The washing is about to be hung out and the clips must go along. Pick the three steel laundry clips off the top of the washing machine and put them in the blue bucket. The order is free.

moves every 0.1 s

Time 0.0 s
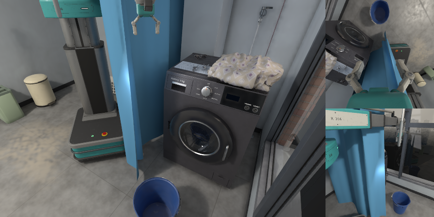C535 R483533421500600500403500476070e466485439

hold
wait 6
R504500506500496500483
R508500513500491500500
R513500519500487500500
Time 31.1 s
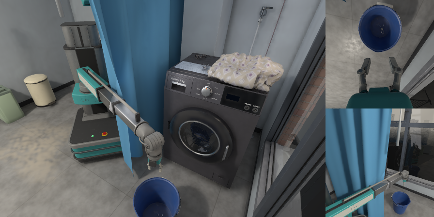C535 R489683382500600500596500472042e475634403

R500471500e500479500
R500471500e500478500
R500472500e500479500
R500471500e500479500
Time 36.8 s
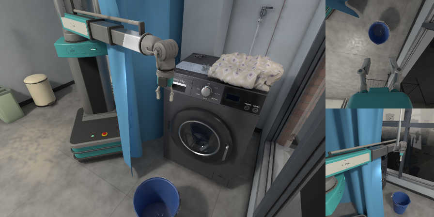C535 R502591405500600500595500470042e484543421

R526499547500501500500
R526500547500501500500
R527500547501502500500
R527500546
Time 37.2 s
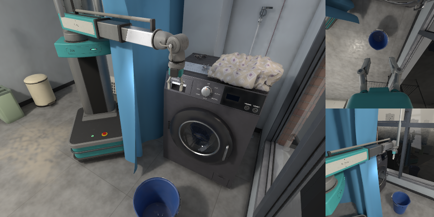C535 R512591423499600500595500468042e494543440

R526500546500501499500
R526500547500502499500
R526500548
R527500547500501500500
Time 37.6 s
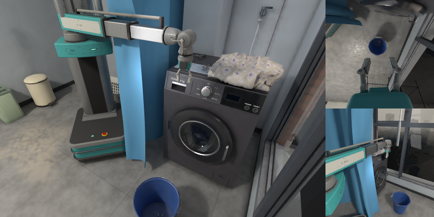C535 R524591444500600500594500466042e504543458

R527500547500501500500
R527500547501502500500
R527500547
R526500547500501500500
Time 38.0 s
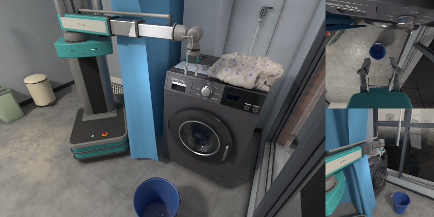C535 R538591467500600500593500464042e515543476

R526500548500501500500
R527500547501502499500
R527500546
R527500547500501500500
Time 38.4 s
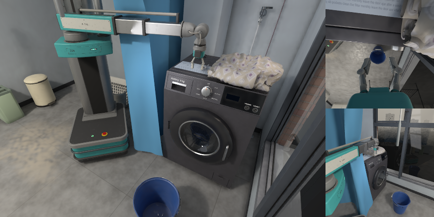C535 R550591488500600500592500462042e525543495

R527500547500502500500
R527500547
R526500547500501500500
R525500546500501500500
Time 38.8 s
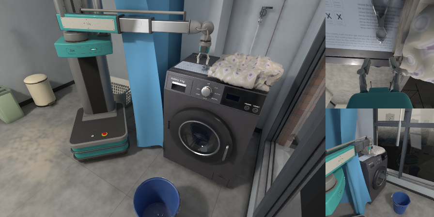C535 R560591506500600499592500460042e537543513

R522500539501501500500
R518500531501501500500
R511500520
R506500511
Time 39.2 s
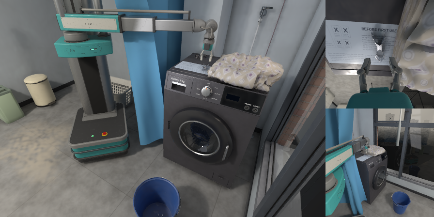C535 R568591520499600500591501459042e544543525

hold
R501500501
hold
hold
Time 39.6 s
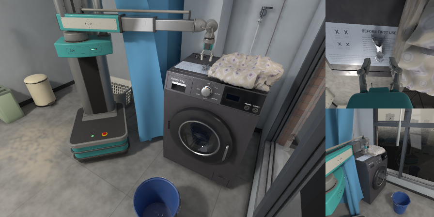C535 R569591521499600500591501459042e545543526

hold
hold
R500502500
R500508500e499508500
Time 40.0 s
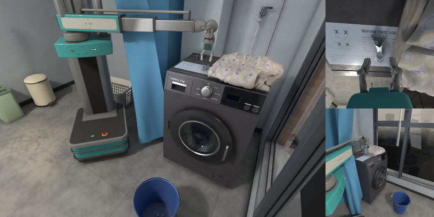C535 R569592521499600500591501459042e545543526

R500516500e499516500
R500523500e499520500
R500524500e499522500
R500522500e499522500
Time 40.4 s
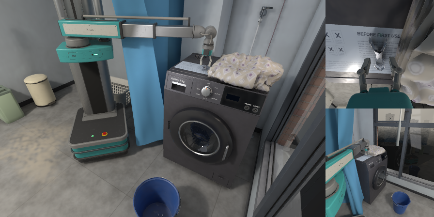C535 R569600521499600500591501459042e545551526

R500515500e499515500
hold
hold
hold
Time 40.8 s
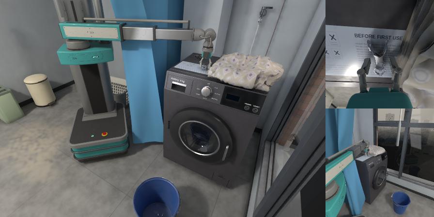C535 R569604521499600500591501459042e545555526

hold
hold
hold
hold
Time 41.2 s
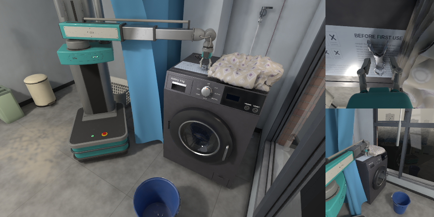C535 R569604521499600500591501459042e545555526

hold
hold
hold
hold
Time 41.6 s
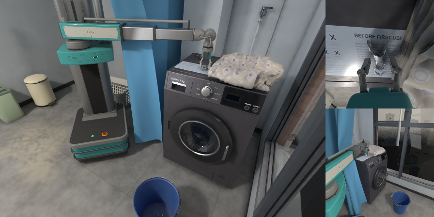C535 R569604521499600500591501459042e545555526

hold
R500500500500500500474
hold
hold
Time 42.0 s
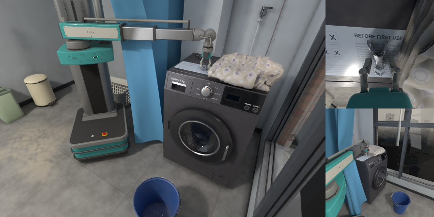C535 R569604521499600500591501459037e545555526

hold
hold
hold
R500500500500500499497
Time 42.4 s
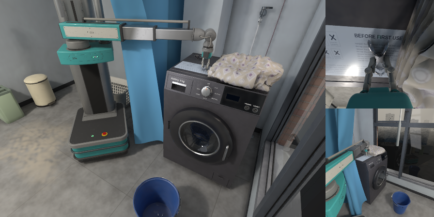C535 R569604521500600500591500459017e545555526

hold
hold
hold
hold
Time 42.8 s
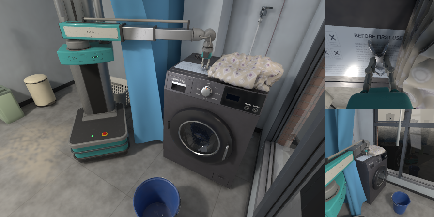C535 R569604521500600500591500459017e544555526

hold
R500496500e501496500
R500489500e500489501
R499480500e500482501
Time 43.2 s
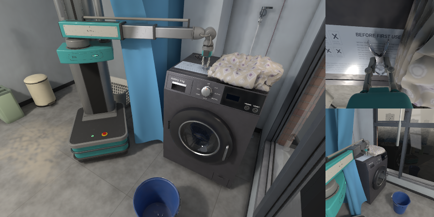C535 R569601521500600500591500459017e544553526

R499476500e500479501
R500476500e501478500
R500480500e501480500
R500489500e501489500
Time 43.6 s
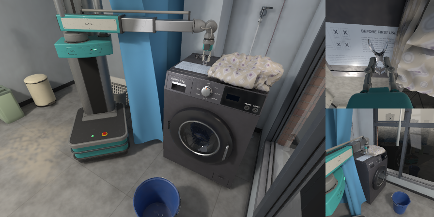C535 R569592521500600500591500459018e544543526

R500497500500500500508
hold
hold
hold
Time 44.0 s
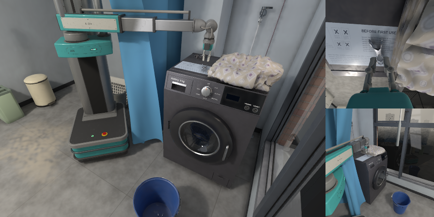C535 R569592521500600500591500459016e544543526

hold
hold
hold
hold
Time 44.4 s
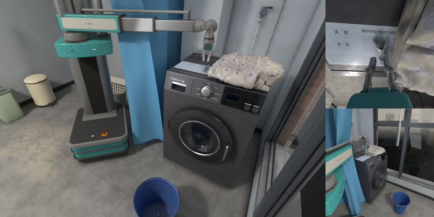C535 R569592521500600500591500459016e544543526

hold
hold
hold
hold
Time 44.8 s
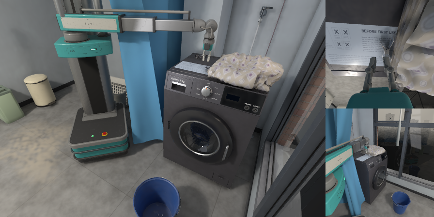C535 R569592521500600500591500459016e544543526

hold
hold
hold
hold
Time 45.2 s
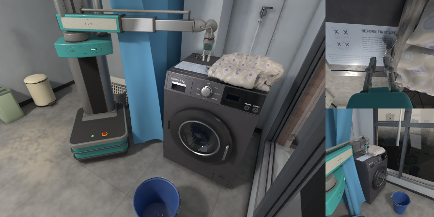C535 R569592521500600500591500459016e544543526

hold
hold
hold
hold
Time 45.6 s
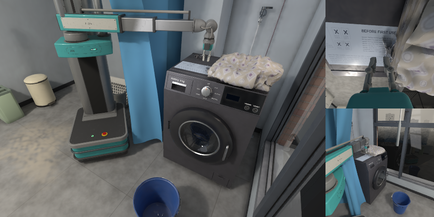C535 R569592521500600500591500459016e544543526

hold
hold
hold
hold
